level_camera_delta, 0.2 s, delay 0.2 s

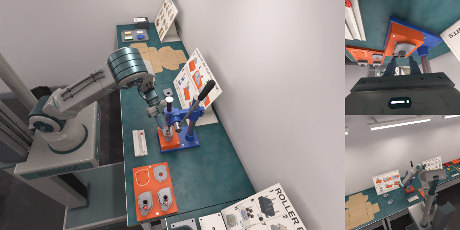R -20 772 569, 42 76 -50, 77 0 64, 35. Camera 888, 2 77 64, 100 -2 0

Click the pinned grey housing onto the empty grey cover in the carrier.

R513518484500500500497
